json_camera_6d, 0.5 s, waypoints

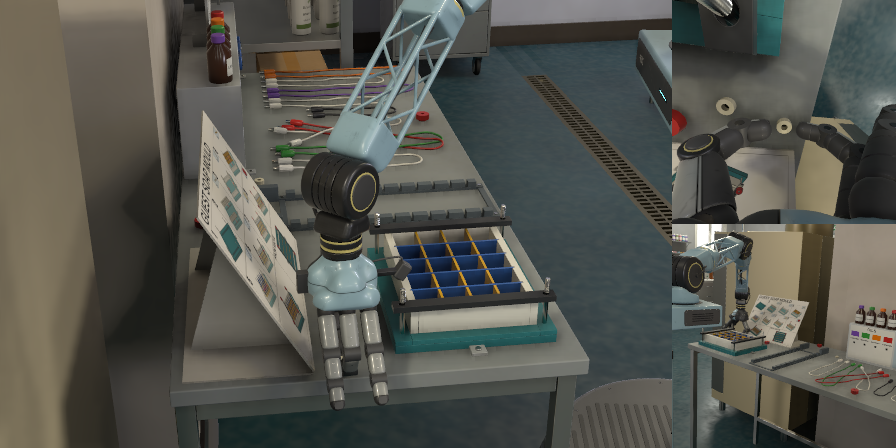R 10 202 1505, 2 92 40, 18 39 -90, 29, tips 0 -28 158, 30 123 158, 0 25 160, -30 122 160. Base. Camera 1736, -2 -90 -44
{"arm": {"position": [0.010, 0.202, 1.505], "rotation": [0.983, -0.086, 0.160, 0.181, 0.386, -0.905], "gripper": 0.029, "thumb": [0.000, -0.028, 0.158], "index": [0.030, 0.123, 0.158], "middle": [0.000, 0.025, 0.160], "ring": [-0.030, 0.122, 0.160]}, "base": [0.000, 0.000, 0.000]}

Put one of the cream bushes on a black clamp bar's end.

{"arm": {"position": [0.010, 0.202, 1.505], "rotation": [0.983, -0.086, 0.160, 0.181, 0.386, -0.905], "gripper": 0.013, "thumb": [0.000, -0.020, 0.158], "index": [0.030, 0.124, 0.157], "middle": [0.000, 0.015, 0.160], "ring": [-0.030, 0.125, 0.157]}, "base": [0.000, 0.000, 0.000]}
